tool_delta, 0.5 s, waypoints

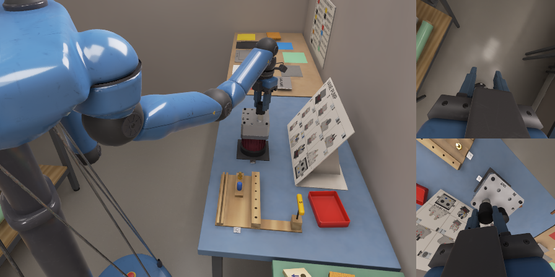R 192 584 1019, 0 100 0, -65 0 76, 32. L -514 646 1177, -8 90 43, 99 0 17, 41. Base. Camera 1650, -2 59 81, 100 3 0

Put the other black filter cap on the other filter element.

R500501507500500500468 L500500500 B500500500
